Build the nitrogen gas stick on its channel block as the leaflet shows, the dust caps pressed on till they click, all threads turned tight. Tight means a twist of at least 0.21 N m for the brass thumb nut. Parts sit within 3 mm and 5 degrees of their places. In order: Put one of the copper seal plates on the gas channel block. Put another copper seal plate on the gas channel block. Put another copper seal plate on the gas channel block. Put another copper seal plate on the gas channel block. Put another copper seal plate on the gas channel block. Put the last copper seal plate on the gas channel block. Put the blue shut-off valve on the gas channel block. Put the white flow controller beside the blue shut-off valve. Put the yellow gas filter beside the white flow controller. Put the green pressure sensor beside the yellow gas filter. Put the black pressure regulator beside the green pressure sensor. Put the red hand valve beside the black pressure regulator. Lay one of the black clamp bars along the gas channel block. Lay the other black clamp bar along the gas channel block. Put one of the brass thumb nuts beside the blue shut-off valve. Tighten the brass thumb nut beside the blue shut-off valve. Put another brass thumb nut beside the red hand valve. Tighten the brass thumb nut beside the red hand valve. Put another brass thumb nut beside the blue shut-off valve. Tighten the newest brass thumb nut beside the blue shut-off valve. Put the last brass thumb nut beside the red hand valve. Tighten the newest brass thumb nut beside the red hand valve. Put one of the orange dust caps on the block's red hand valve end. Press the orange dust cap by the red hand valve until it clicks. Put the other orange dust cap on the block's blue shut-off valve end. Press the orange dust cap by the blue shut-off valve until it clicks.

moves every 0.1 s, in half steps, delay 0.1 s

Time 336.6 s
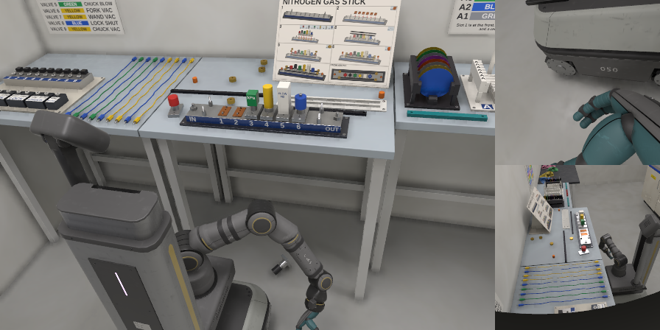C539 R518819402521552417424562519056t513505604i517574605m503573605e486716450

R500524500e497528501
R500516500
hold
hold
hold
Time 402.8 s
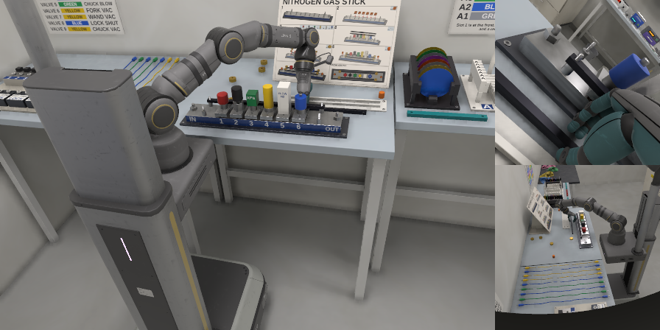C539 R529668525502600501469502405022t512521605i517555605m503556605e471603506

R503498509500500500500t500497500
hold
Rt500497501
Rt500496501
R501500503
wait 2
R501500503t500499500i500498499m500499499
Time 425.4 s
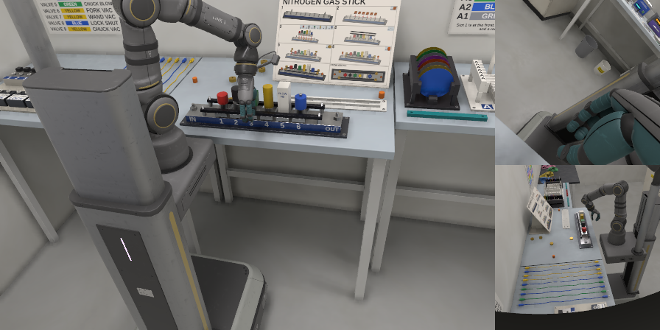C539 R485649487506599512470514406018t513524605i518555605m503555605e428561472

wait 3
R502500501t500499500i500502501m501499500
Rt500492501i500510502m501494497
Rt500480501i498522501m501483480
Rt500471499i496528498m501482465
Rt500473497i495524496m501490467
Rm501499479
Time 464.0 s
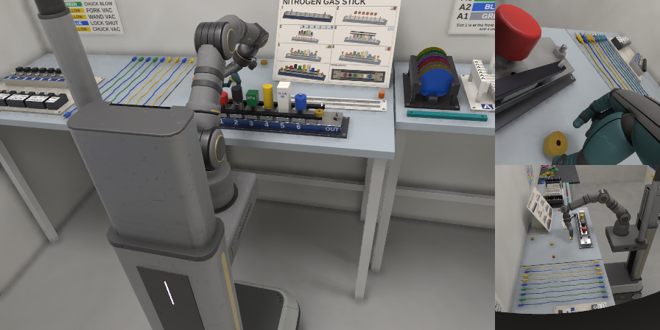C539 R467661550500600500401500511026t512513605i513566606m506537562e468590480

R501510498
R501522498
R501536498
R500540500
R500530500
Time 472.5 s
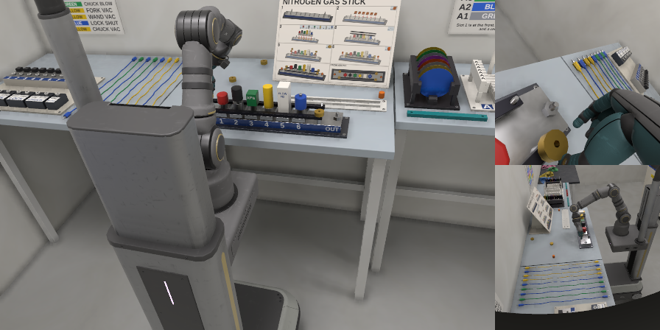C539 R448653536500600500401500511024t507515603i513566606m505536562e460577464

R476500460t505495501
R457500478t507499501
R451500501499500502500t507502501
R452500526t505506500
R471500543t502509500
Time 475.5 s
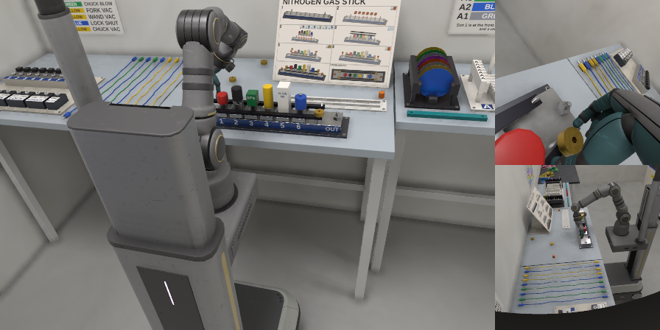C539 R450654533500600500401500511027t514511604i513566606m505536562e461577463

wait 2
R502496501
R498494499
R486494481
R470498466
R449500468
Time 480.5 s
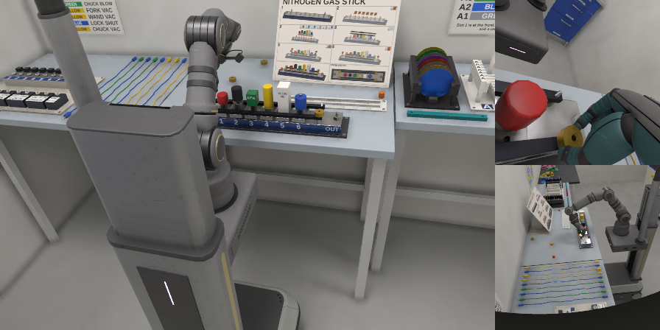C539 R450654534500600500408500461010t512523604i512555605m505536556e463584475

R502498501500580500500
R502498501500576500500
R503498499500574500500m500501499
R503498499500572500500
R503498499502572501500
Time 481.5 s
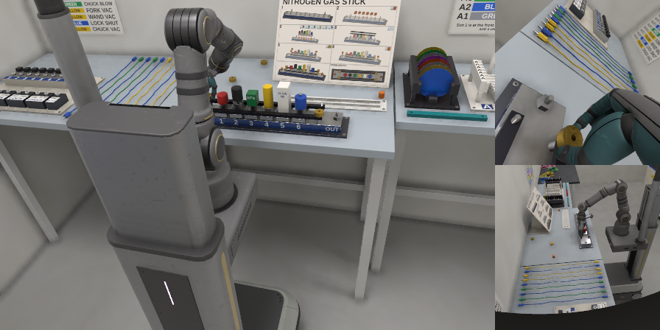C539 R450654534500600500424500565011t513523604i512555605m505537553e458573452

R503498499500572500500
R503498499500572500500
R501498498500572500500
R501498498500572500500
R501498498500572500500
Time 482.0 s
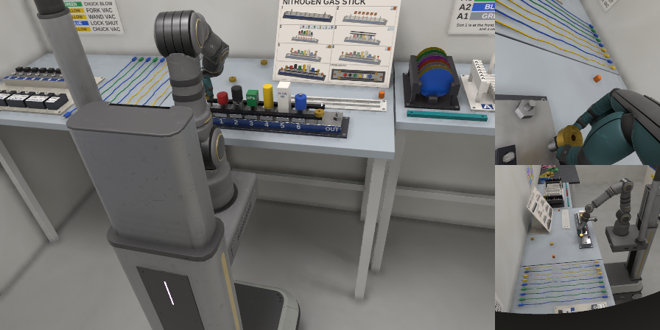C539 R451654534500600500467500594011t513523604i512556605m505537553e455571442

R501498498500572500500
R500498500500572500500
R500498500500572500500
R500498500500574500500
R503498499500574500500
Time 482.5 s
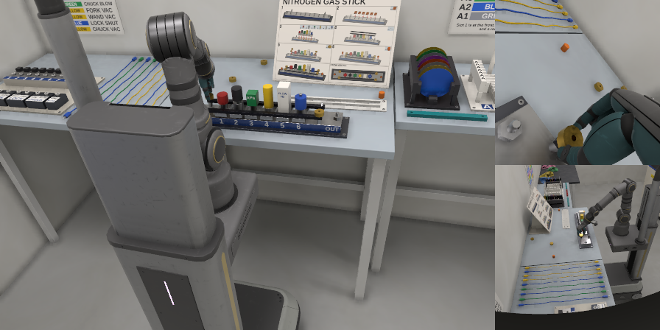C539 R450654534499600500518500598011t513523604i512556605m505537553e451571438

R503498499499574497500
R503498499499574497500
R502498501499574497500
R502498501501574498500
R502498501500574500500
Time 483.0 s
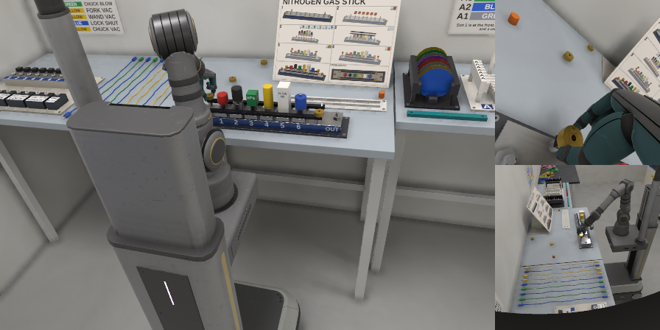C539 R451654534500600500565500576011t513523604i512555605m505537553e451571443

R503498499500574500500
R502498501500574500500
R503498499498574499500
R503498499498574499500
R501498498498574499500
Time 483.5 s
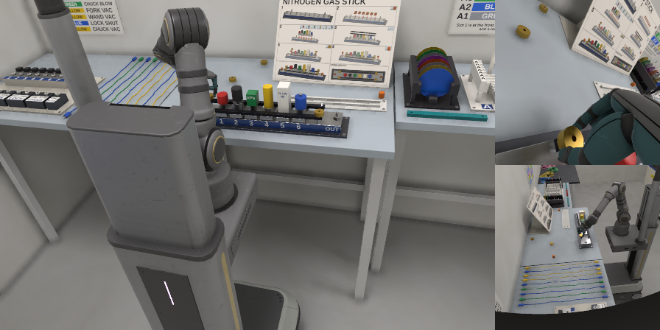C539 R451654534500600500596500529011t510523604i513555605m505537553e457575459

R501498498500574500500
R501498498500572500500
R501498498500572500500
R502498497500570500500t511531486m500501499
R501498496500550500500
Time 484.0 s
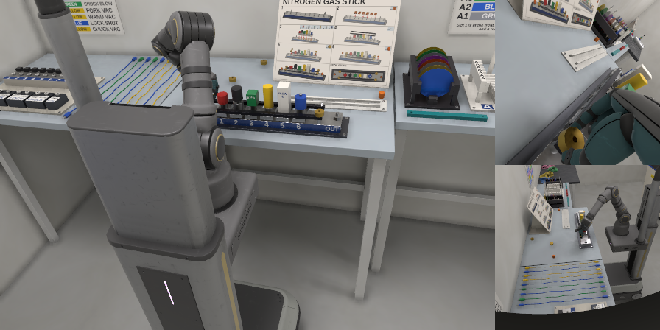C539 R451654534500600500598500482010t506523603i513555605m505537553e457580469

R501498496499528502500
Rt514532486
hold
hold
R501498498500500500500t515532486
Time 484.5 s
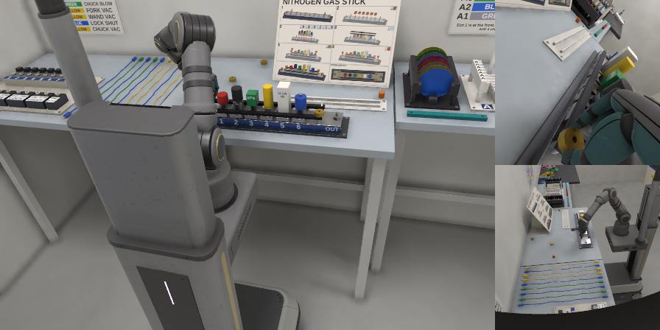C539 R451654534500600500594500466011t507523604i514555605m505538552e457582473

hold
hold
hold
R501498498500500500500t515533485i505470485
hold
hold
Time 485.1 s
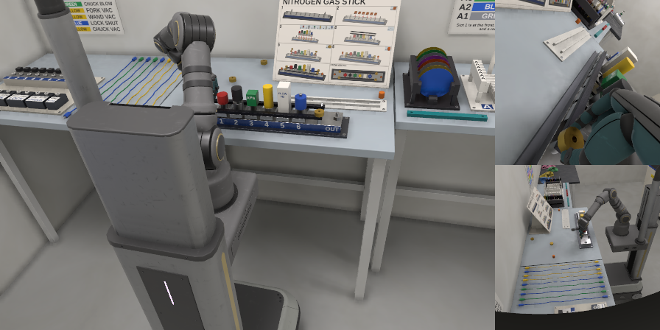C539 R451654534501600500594499467011t508523604i514555605m505538552e457582473

hold
Rt512524491i503478491
Rt504507498i501493498
Rt500499500i499501500
R503500502t499499500i497501500
Rt500498500i499502500
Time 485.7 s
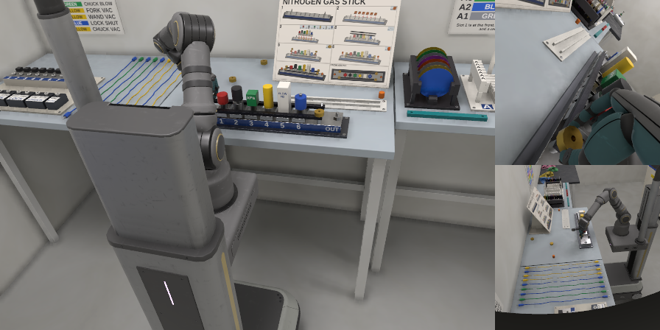C539 R451654534501600500594499466013t508521604i516556606m505538552e457582473

Rt500498500i499502500
Rt502494500i499506500m500499502
Rt503494500i499507499m500499505
Rt504496500i499504499
Rm500500505
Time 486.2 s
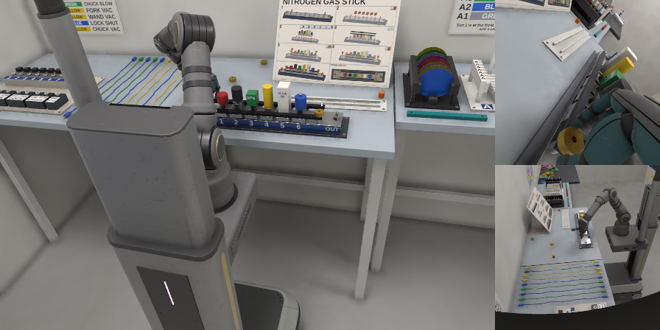C539 R451654534501600500594499466023t510515604i514563605m505537556e457582473

Ri499500500m500500505
R500498500t501501501
R498498499499492502500m500499503
R500498500499456502500
R501498498499418502500m500500501
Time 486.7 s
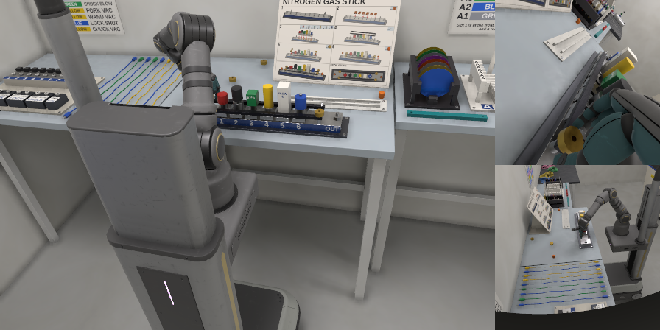C539 R450654534501600500595499468023t512515605i512564605m505537562e457582473

R503498499502388501500
R501498498500376500500
R501498498500372500500
R501498498500372500500
R501498498500372500500
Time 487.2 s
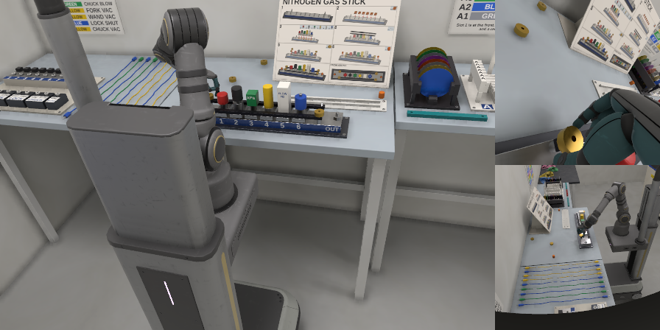C539 R451654534500600500584500554022t512515605i512564605m505537562e454573451

R500500500499376502500
R500498500500388500500
R501498503502400501500
R502496504504416501500
R504496505503444499500
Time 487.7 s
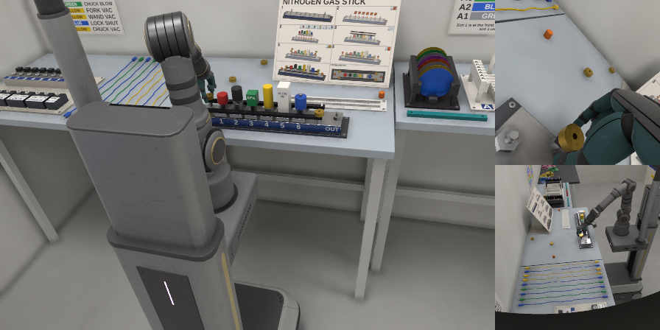C539 R450654533500600499522501598022t512515605i512564605m505537562e451571438

R504498505503470499500
hold
R500500500
hold
Rt500502499
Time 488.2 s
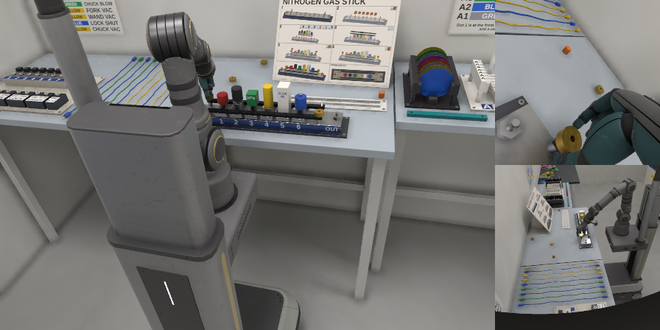C539 R451654534500600500509500600022t512515605i512564605m505537562e452571438

Rt500506499i500496500
Rt500505500
Rt500504500i500496500
Rt500503500i500496500
Rt500504500i500496500
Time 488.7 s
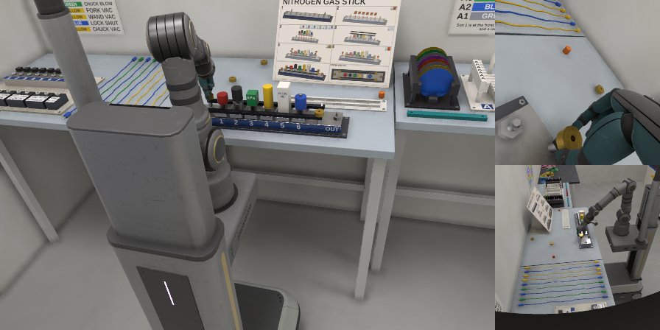C539 R450654534500600500509500600015t512520604i513560605m505537562e451571438

R502500501t500499500i500496500
Rt500501500i500499500
Rt502514496i502487496m500500499
Rt503526491i504476491m500500497
Rt504532486i505470487
R502500501500512500500m500500497
R500500500499528502500t504532486i504471486m500500497
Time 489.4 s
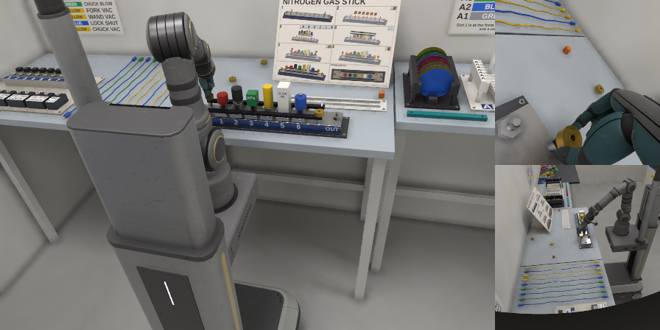C539 R451654534500600500509500600011t513523604i514556605m505537560e451571438

R500500500497544501500
R500500500500552500500m500500497
R502500501500554500500
R502500501501556498500
R502500501500556500500t508531486m500500498
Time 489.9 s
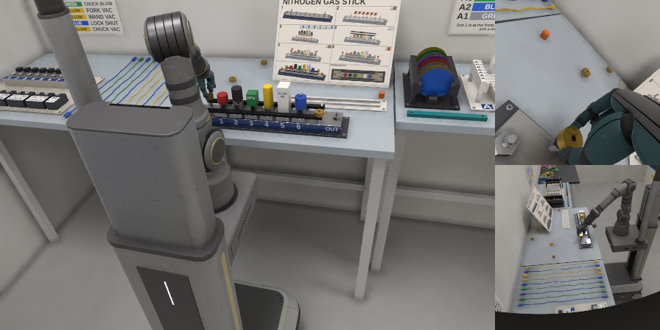C539 R450654534500600500539500592010t510524604i514556605m505537556e450571439

R502500501500556500500
R503500499500554500500
R502500501500554500500m500501498
R503500499500556500500
R503500499500556500500
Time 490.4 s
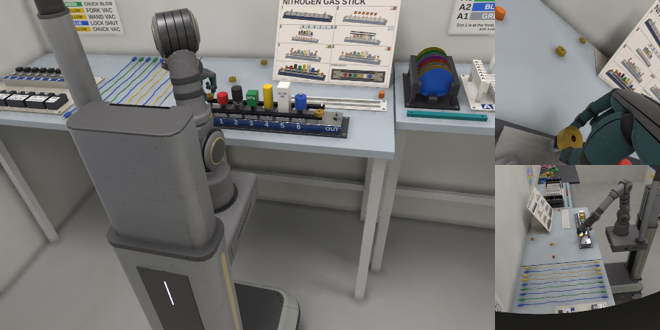C539 R450654534500600500574500567010t508524604i515556605m505538553e453572447

R503500499500556500500t511531486
R503500499500556500500
R503500499500556500500
R503500499500554500500t513532485
R503500499500548500500
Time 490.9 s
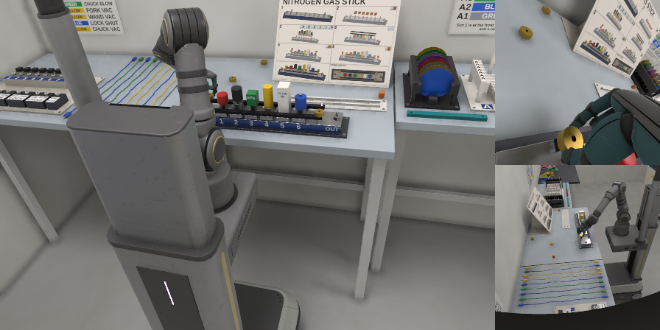C539 R450654534500600500593500537010t507524604i516555605m505538552e456574455

R501500498500536500500
R501498498500526500500t516532485
R502498497499522502500
R502498497499520502500
R502500497499520502500t518532484i502471486
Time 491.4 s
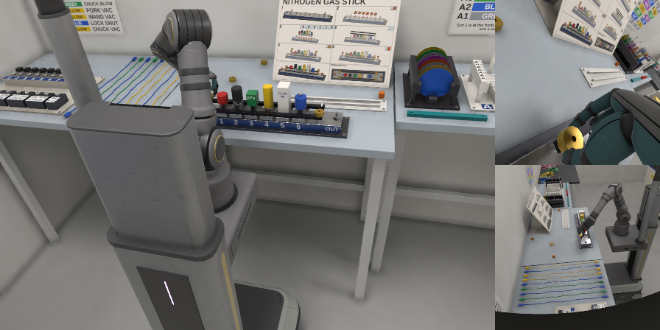C539 R450654534500600500599500515010t506524603i516555605m505538552e457576462

R501500498500520500500
R501500498500520500500
R501498498500520500500t519532484
R501498498499520502500
R501500498499520502500
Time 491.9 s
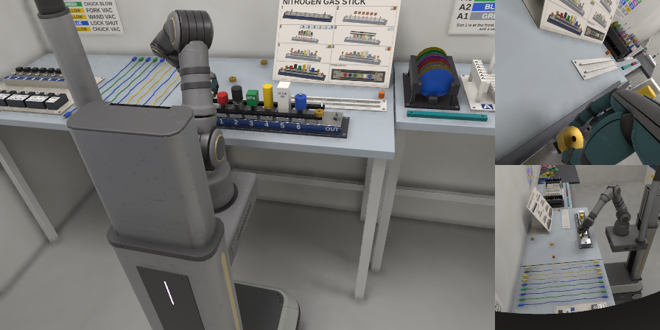C539 R450654534501600500600499502010t507524604i516555605m505538552e457578465

R501498498500496500500t520533484
R501498498
hold
hold
hold
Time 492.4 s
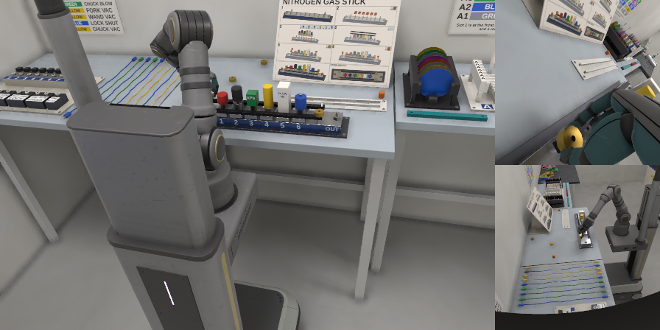C539 R450654534501600500600499503011t509523604i516555605m505538552e457578465

Rt513525491i501477491
Rt505507499i500494499
R502500501500504500500t500499500i500501500
Rt501499500
Rt501498500i500502500
Ri500502500
Rt503493500i500506500m500499502
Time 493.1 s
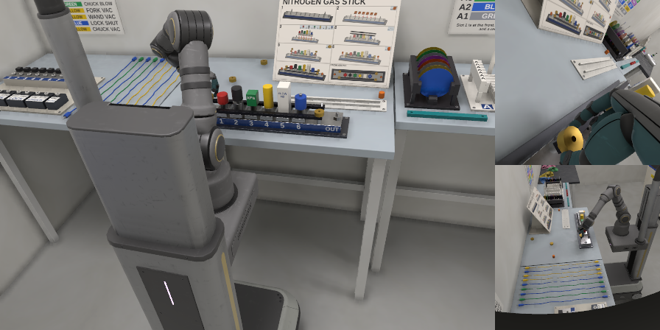C539 R450654534501600500600499502015t507520604i516558605m505538552e457578466

Rt504491500i498509500m500499505
Rt504494500i498506500m500498506
Ri498502500m500499506
R501494498t501500500i498498500m500500505
R501474498t501501500
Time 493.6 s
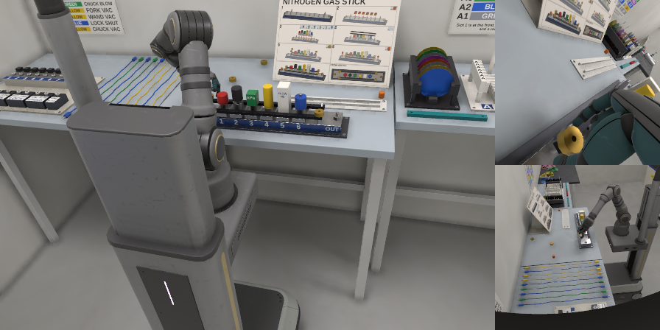C539 R450654534501600500600499502025t512513604i514566605m505536559e457578466

R501452498i500499500m500501502
R502438501
R502440501
R502458501
hold
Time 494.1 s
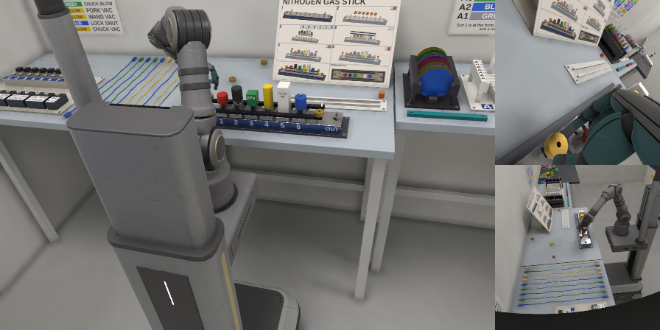C539 R450645534501600500600499502024t513514604i513564605m505537562e456576463

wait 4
R503500499
hold
hold
hold
R502500501 B501501500
B506508500
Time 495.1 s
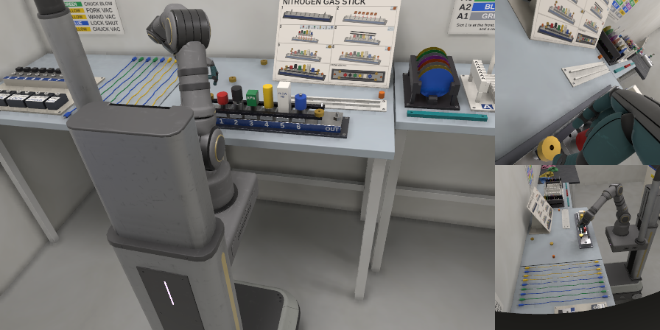C539 R450643534501600500600499502024t513514604i513564605m505537562e456576462

B515520500
B524533499
B532543499
B535548499
B536548500
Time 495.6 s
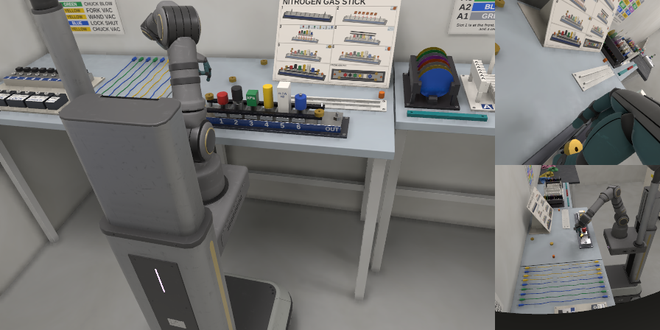C539 R443643545501600500600499502024t513514604i513564605m505537562e448576473

B531543500
B525533500
B515520499
hold
hold
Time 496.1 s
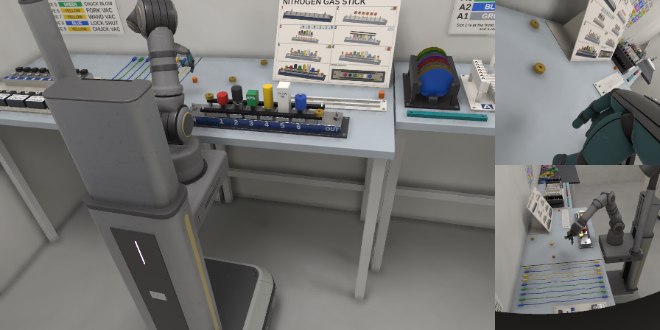C539 R428643564501600500600499502024t513514604i513564605m505537562e434576492

hold
hold
hold
hold
R503500499
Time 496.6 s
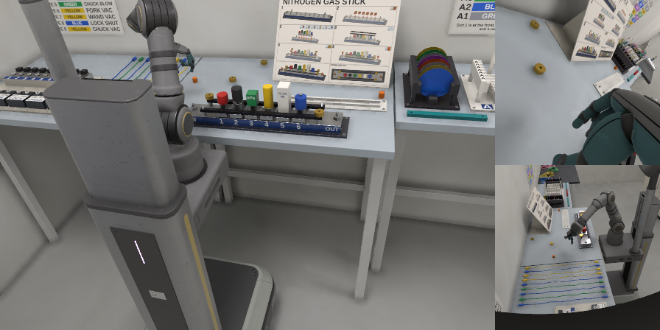C539 R428643564501600500600499501024t513514604i513564605m505537562e433576492

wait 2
R532504509509490501500t500499500i500502500
R567512523518476502500
R610520537531462504500
R636526545539452507500
R650528552544448510500
R653530558543446514500
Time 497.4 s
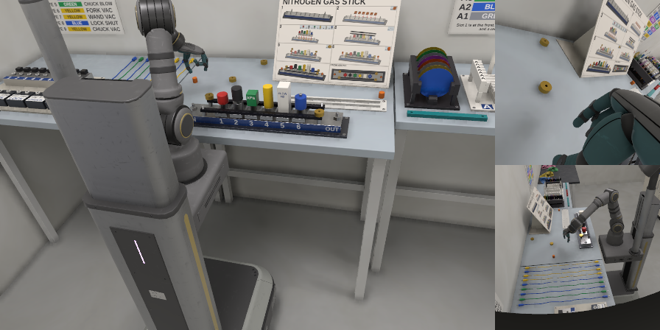C539 R442646569497599513598500518026t513513604i513566605m505537562e434573483

R649530572543446519500
R643532585540448519500
R634530601530462513500
R627530613
R613528626
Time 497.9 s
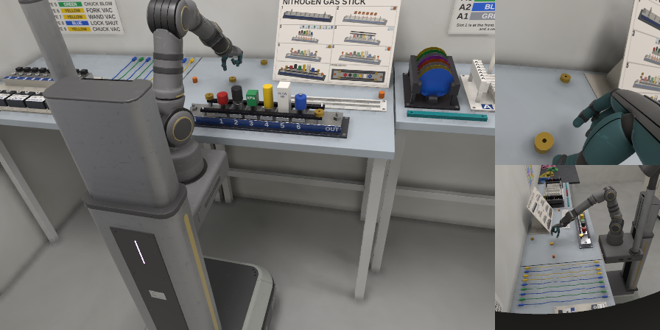C539 R471652585476591535585501553026t513513604i513566605m505537562e445575485

R603530633
R593530638e586620602
R586530638
R572528622
R559524599
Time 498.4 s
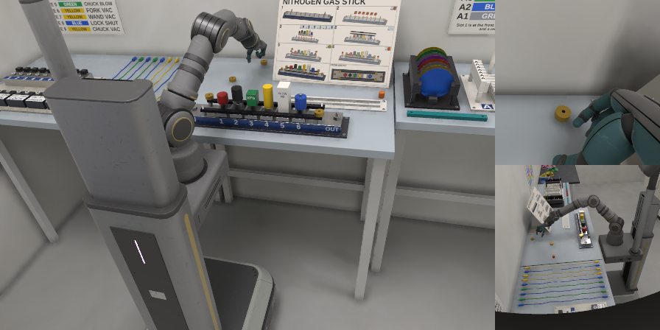C539 R492658613475589537583500556026t513513604i513566605m505537562e464595506

R535516559
R516508530
hold
R501500503
hold
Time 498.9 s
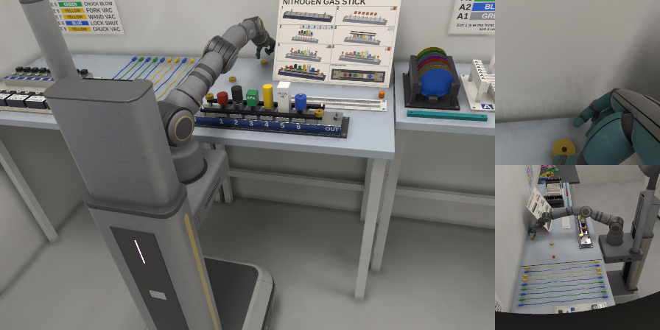C539 R500661626475589537583500555026t513513604i513566605m505537562e466614517

hold
hold
Re493494503
Re487492506
Re481488507
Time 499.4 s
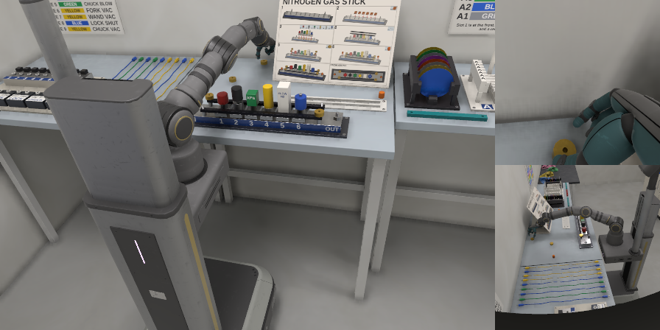C539 R500661626475589538583500555026t513513604i513566605m505537562e466614517

hold
hold
hold
hold
R501510498
R501522498
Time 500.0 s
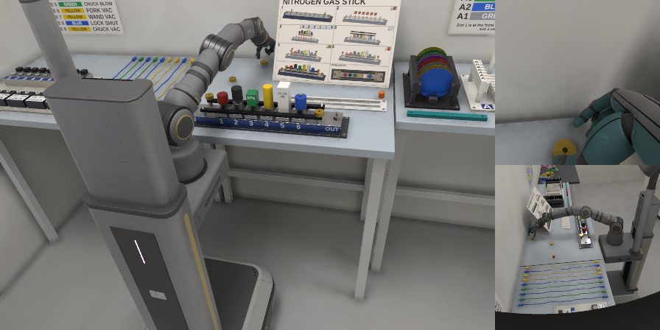C539 R500661626475589538583500555026t513513604i513566605m505537562e464612518

R501536498
R500542500502500501500
R500532500
hold
hold
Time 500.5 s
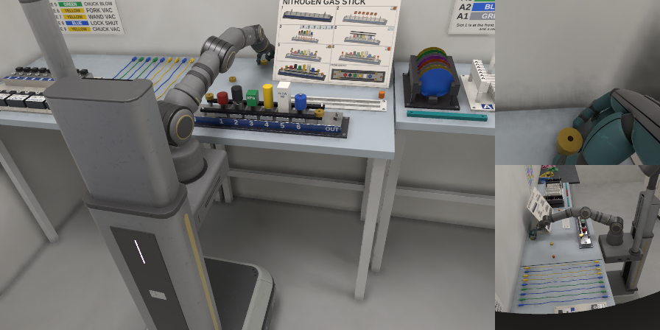C539 R500668626475589538583500555026t513513604i513566605m505537562e464614519

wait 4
R499498497
hold
hold
R500498500
hold
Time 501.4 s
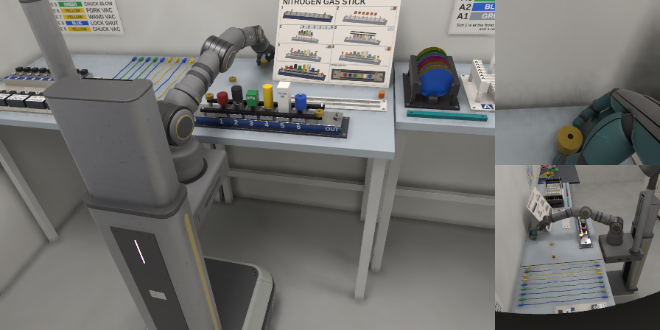C539 R500668625475589538583500555026t513513604i513566605m505537562e464613518

hold
Rt500503500i499497500
Rt500505500i499495500
Ri500495500
Rt500504500i500495500
Rt500503500i500495500
Rt500503500i500495500
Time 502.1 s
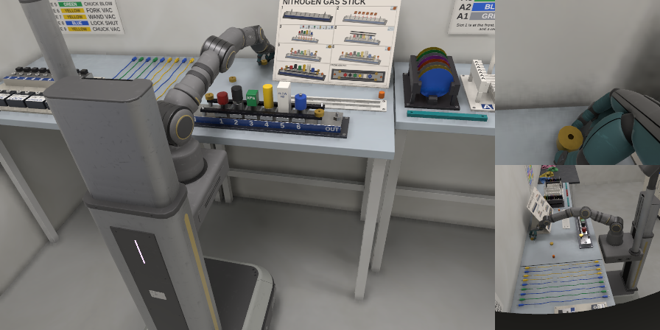C539 R500668625475589538583500555018t513518604i513560605m505537562e464614518

Rt500503500i500495500
Rt500503500i500499500
Ri500496499
Rt500506499i501492498m500500498
R500494500t500507499i501491498m500500497
